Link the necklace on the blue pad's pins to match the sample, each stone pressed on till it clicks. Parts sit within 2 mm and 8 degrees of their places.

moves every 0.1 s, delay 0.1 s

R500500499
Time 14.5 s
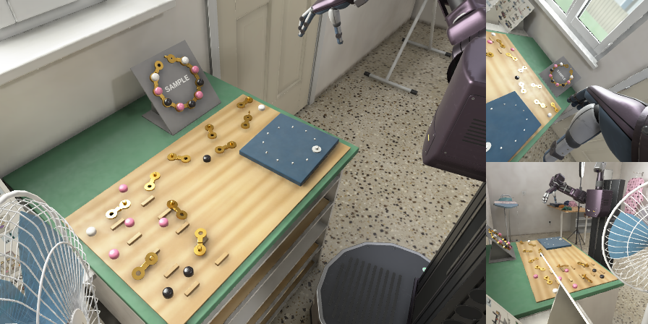C546 R550619475500600500410500543081t513490603i518589604m503590605r489590602l476588586e624582508

Rm500499500
Ri498500500m500484499r500491501l500498501
Ri496500500m500463488r500464495l502480506
Ri496500500m501454468r502447472l505455497
Ri497500500m502466464r502458456l506449473
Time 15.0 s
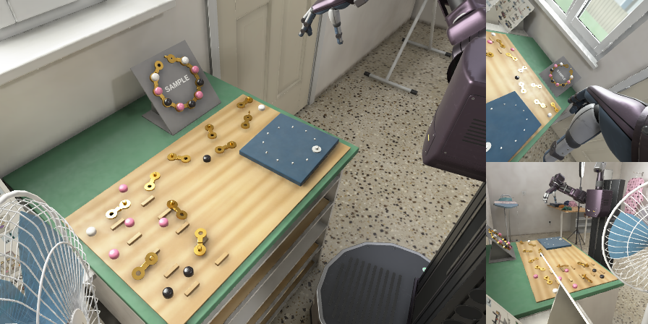C546 R550619475500600500410500543068t513490603i514589604m504551591r489551595l478564591e624582508

Rm501486474r502482464l503470461
Rl502491469
Rm500499494l500500489
Rt500501500i500499500r500500496l500500496
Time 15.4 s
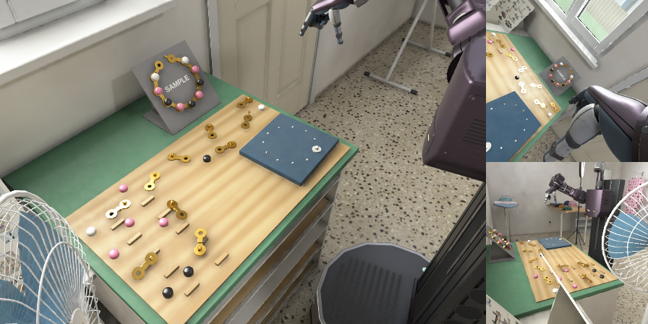C546 R550619475500600500410500543061t513489603i513589604m505537566r491533559l482533553e624582508

R498501498t500512501i500489501
R496504498t500515501i500484501
R490509496500502500500t500514501i500485501e492494497
R485515495500503500500t500512500i500487500e487489494
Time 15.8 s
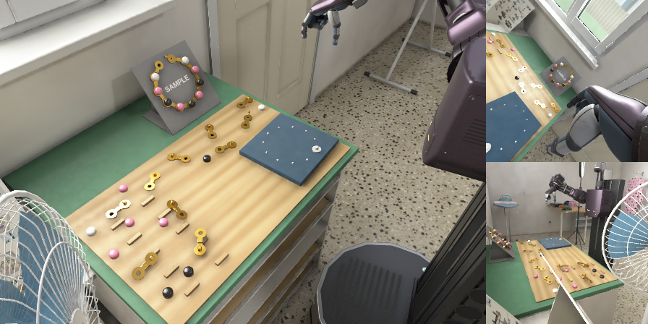C546 R549620475500600500410500543041t513502605i513575605m505536563r492533556l482533550e623582508

R480520494501503500500t500513500i500488500e481486492
R476525493501504500500t500512500i500488500e475486490
R474527493500504500500t500510500i500489500e471489489
R474528493500505501500t500509500i500495500e469497491
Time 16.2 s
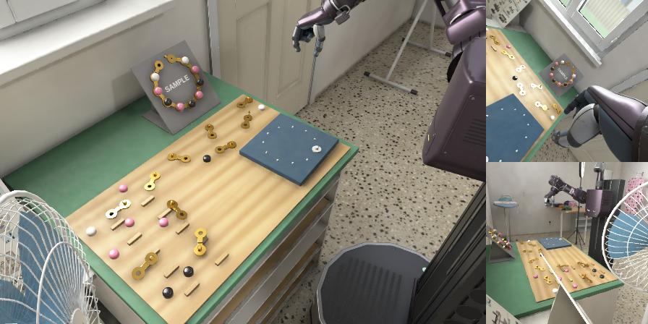C546 R539630472501600500412501548017t513518605i513559606m505536563r492533556l482533550e612576503

R474528493500505501500t500503500i500496500e467504492
R474529493500504501500t500504500e466508492
R473529493500504500500t500505498i500493498m500500499r500501499l501500499
R473528493500504500500t500501499i500498499r500501500l501500500
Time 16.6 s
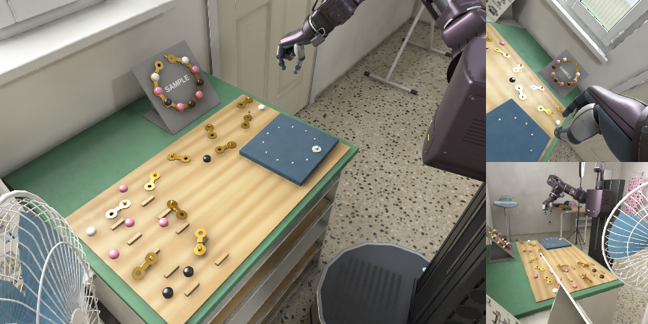C546 R530640470500600500415500553010t513523605i513555606m505536563r492533556l482533550e602577501

R474527493500505501500t499500500i500501500m501500500
R474527493501505501500t500499501m500500501
R474528493501504501500
R474528493500504500500
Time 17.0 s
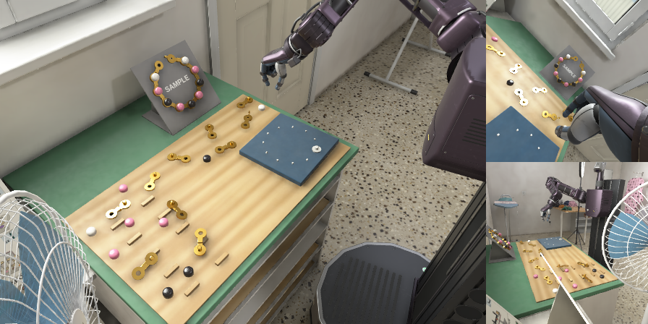C546 R520651468500600500419500558009t513524604i513554605m505536563r492534556l482533550e589582496

R474528493500504500500
R474527493500504501500e473517483
R474527492500504501500e475522484
R475527492500505501500
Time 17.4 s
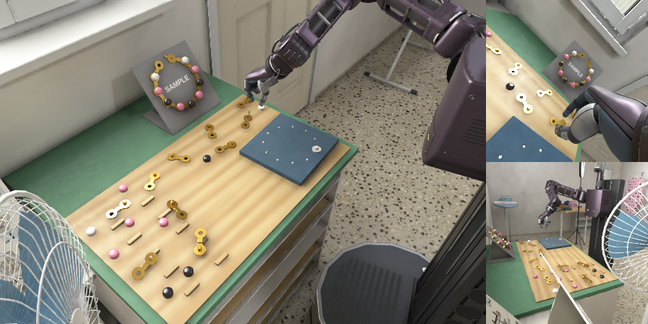C546 R509662466500600500422500563009t513524605i513555605m505536563r492534556l482533550e578590490

R475528493501505500500
R474528493501505501500
R475528493500504501500
R478527494500504501500
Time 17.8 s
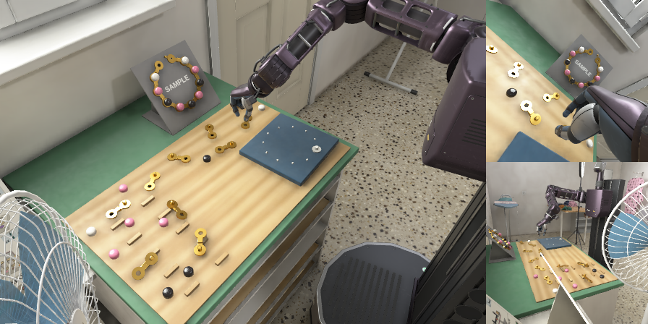C546 R498675463501600500427500568009t513524605i513555605m505536563r492534556l482533550e567602481

R483527495
R489527496
R495526497500501500500e496526493
R498523499
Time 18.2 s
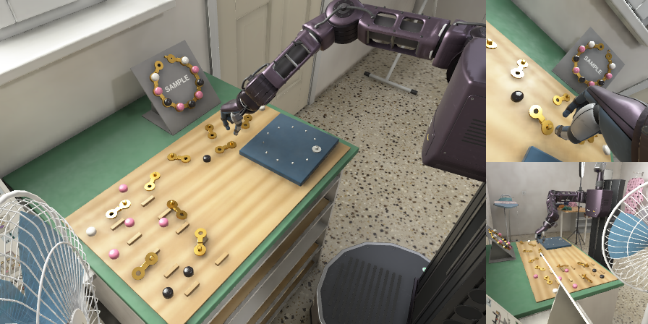C546 R493685462501600500429500570009t513524605i513555605m505536563r492534556l482533550e563612476

R500518499
R500511499501500501500
R501506499
hold
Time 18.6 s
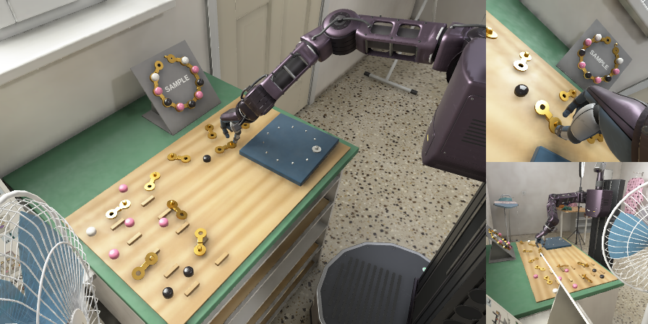C546 R492691462500600500429500570009t513524605i513555605m505536563r492534556l482533550e563616475

hold
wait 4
R500499498
hold
hold
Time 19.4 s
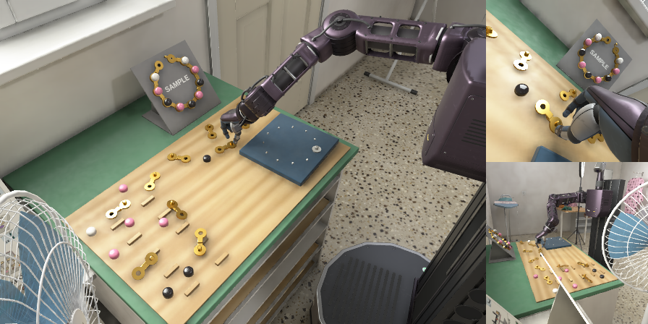C546 R492691461500600501429500570009t513524605i513555605m505536563r492534556l482533550e563617475

R501499499
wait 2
R500502500
R500505501499499500500
R501508500
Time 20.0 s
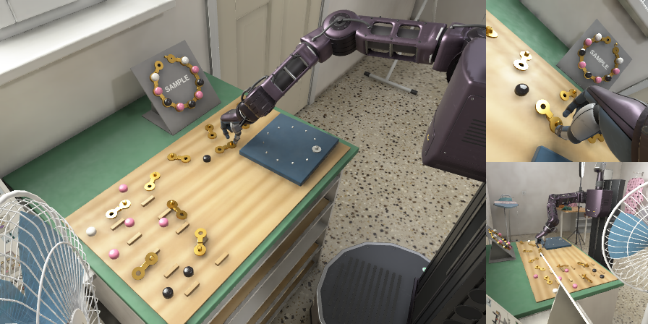C546 R492691462500600500429500570009t513524605i513555605m505536563r492534556l482533550e563617475

R501508500t500506500i500496500
R501505499
R500502499t500506500i500496500
Rt500505500i500496500
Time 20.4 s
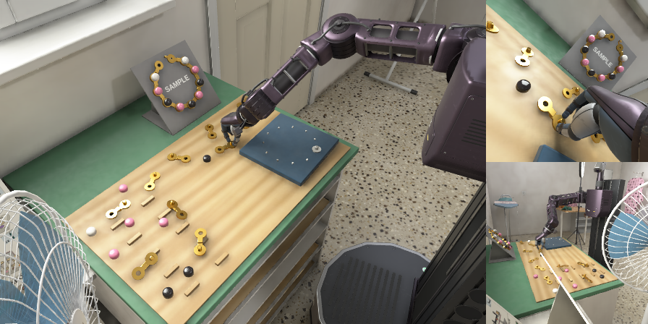C546 R493694462500600500428501570002t513529605i513551605m505536563r492534556l482533550e563619475

Rt499505500i500496500
Rt500502499i500499499
Rt501507497i501495498m500500499r500500499l500500499
Rt502511495i502490496m500500497r500500497l500500498
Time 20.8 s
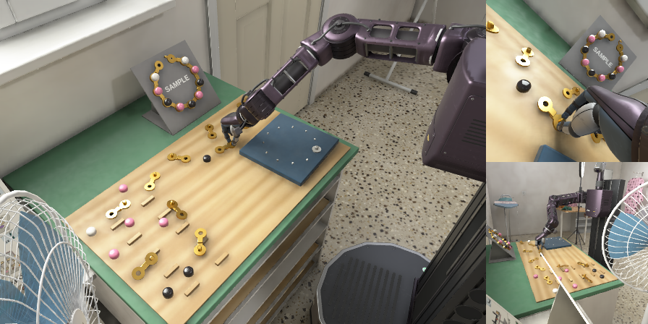C546 R493694462500600500428500570000t513531605i513550605m505536563r492534556l482533550e563619475

R500496499t501511496i502489496
R501489499m500500497l501500498
R503480499t501509497m500500497r500500498l501500498
R506473499500498500500i501490497r500500498
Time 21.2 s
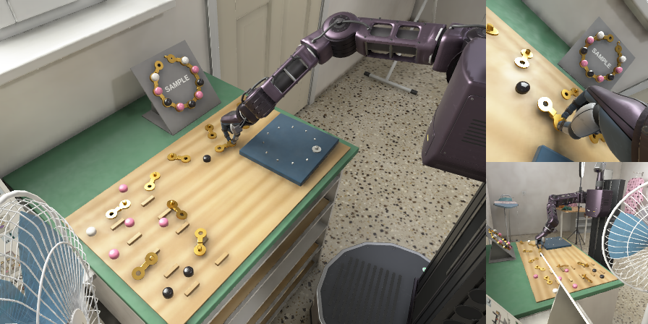C546 R493691462500600500428500570000t513532604i514549605m505537559r492534553l483533547e563617476

R514476499500494500500m500500497r500500498l500500498
R524484499500490500500e515480523
R533493500500487500500m500500497r500500498l500500498
R541498500500483500500
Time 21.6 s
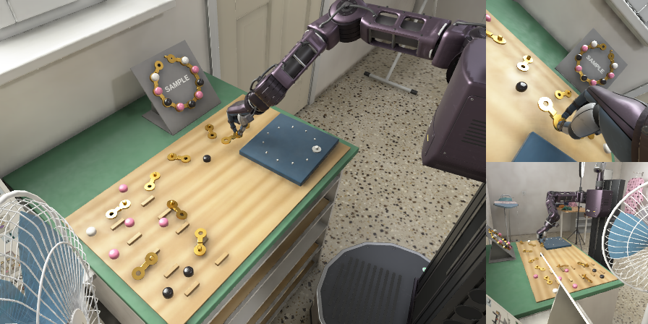C546 R499684462500600500422500563000t513532604i513549605m505537556r492534551l482533546e567611482

R545499500500481500500m500500498r500500498l500501498
R546500500500481499500m500501498r500501498
R546500500500481499500e533492527
R547501499500481499500l500501499e534494525
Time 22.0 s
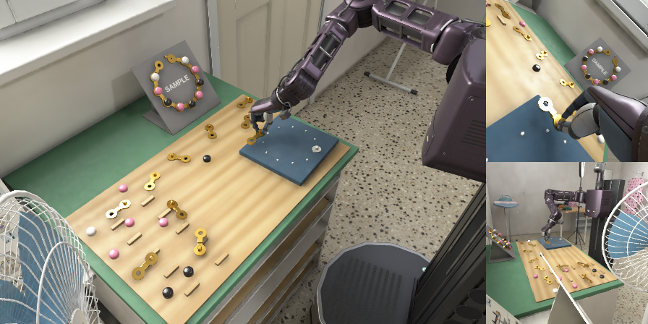C546 R518684462500600500408500539000t513532604i513549605m505538553r492535548l482534544e581607496

R547500498500480500500e538498525
R546500499500481500500e544506526
R546500500500481500500r500501499l500501500e549510525
R546501500500481499500e550510521
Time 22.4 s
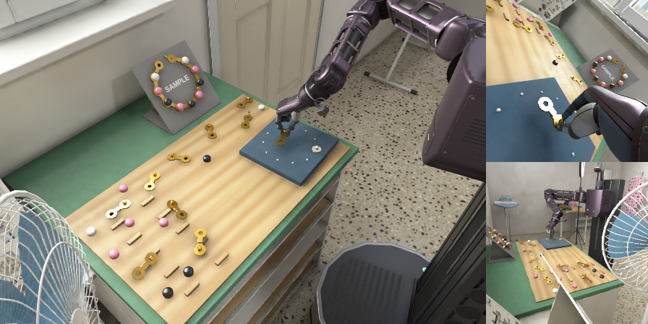C546 R534684462499600500401499517000t513532604i513549605m505538553r492535548l482535543e593607504

R544501499500481499500e550510517
R539501499500483499500e546510512
R530502499500488500500
R520502499500492500500
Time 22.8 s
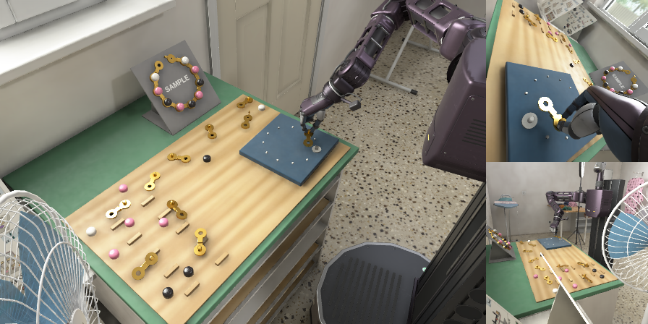C546 R551684463500600500400500493000t513532604i513549605m505538553r492536547l482535543e612611511

R511503499500495500500
Re509505501
R501502500
hold
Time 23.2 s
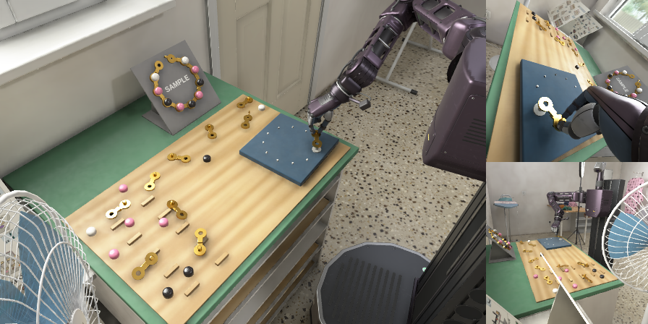C546 R555685463499600500401499487000t513532604i513549605m505538553r492536547l482535543e619613512

hold
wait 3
R499501499499499500500
R499502499498496501500
R500503500497495501500
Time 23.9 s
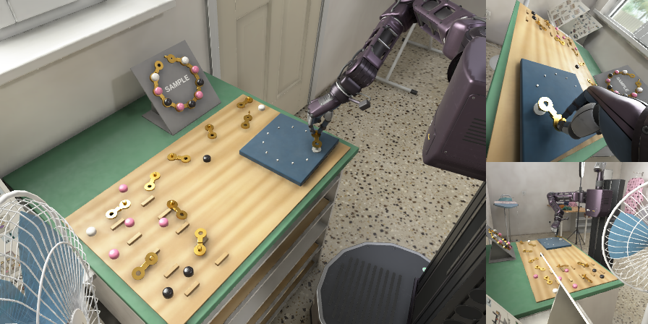C546 R555685463499600500401499487000t513532604i513549605m505538553r492536547l482535543e619614512

R500504500
R500505499
R500506499
R500506499
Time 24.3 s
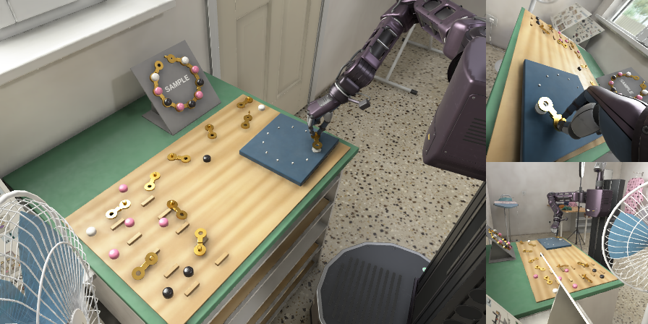C546 R554687463499600497402498482000t513532604i513549605m505538553r492536547l482535543e620615512

R500506499
R500506499
R500505499
R500504499t500508497i502490496r499501500
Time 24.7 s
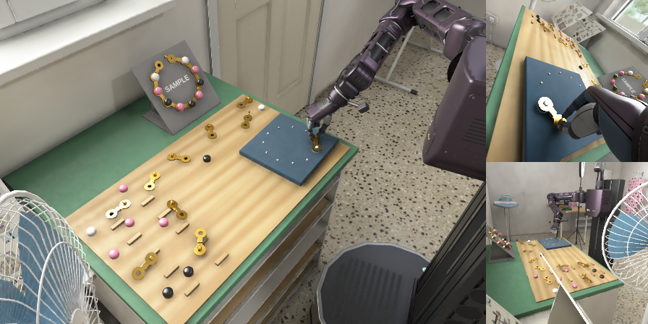C546 R554690463499600497402498482000t513532604i513549605m505538553r492536547l482535543e620616512

hold
hold
hold
R500500499t501507498i501494498
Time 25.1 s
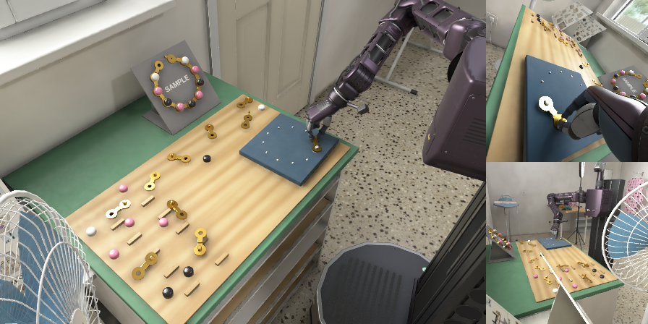C546 R554691463498600497402498482000t513531604i514549605m505538553r491536547l482535543e619616512

R500498499t500502500i500498500
R500494499t500499500i500501500
R500489500t500497500i500503500
R497485503500502500500t500496500i500503500
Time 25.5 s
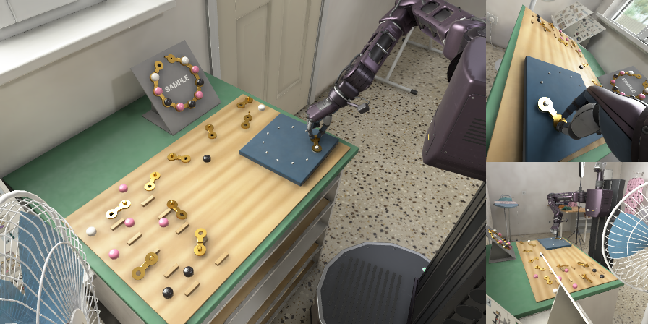C546 R554689463499600497402498482002t513530604i514550605m505538553r491536547l482535543e620616512

R492484508500504500500
R483488517501508500500t500497500m500499503r500498502l500498502
R475495527501513499500t500497500i499501500m500498504r500499503l500499502
R467499536500517499500i499501500m500499506r500498505l501498504e485495498
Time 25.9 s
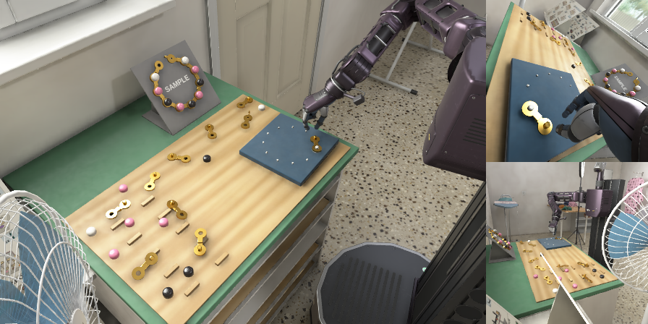C546 R550684468498600498401498490006t513526604i514553605m505537555r491535548l481534544e620613512

R462500542500520499500i499501500m500500504r500500504l501500503e480494497
R459499546501521500500r500500502l500500502
R458499546501521500500m500500502r500500502l500500501
R458499546501521500500m500500502l500500501
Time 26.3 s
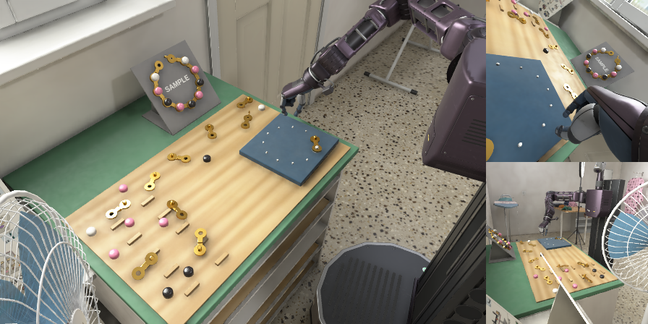C546 R535684484499600498401500516009t512524604i513554605m505536559r491535553l482534547e613611511

R458499546502522500500m500500502r500500502l500500501e469499491
R459500546502522499500m500500502l500500501e465499488
R459501545502521500500r500500501
R462503542501519500500m500501501l501500501
